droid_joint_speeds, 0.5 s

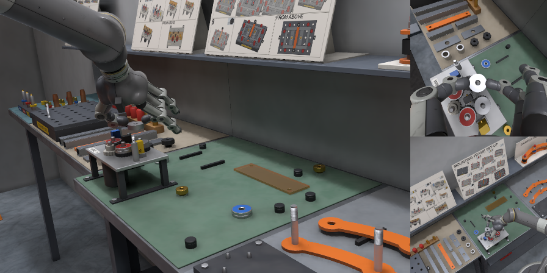R joints 77 -1 69 118 31 44 7, 607 42 137, 53 34 -78, 57 -82 3, 31, tips 0 -30 158, 30 95 176, 0 24 160, -30 97 175. Torso joints 593. Base. Camera -132 -750 388, 76 60 -27, 60 -80 -9

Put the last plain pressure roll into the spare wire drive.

[-0.03, -0.01, 0.00, 0.04, 0.04, 0.04, -0.11, 0.90, 0.000, 0.000, 0.000, 0.000, 0.000, 0.000, 0.000, 0.000, 0.000, 0.000, 0.000, 0.000, 0.000, 0.000, 0.000, 0.000]
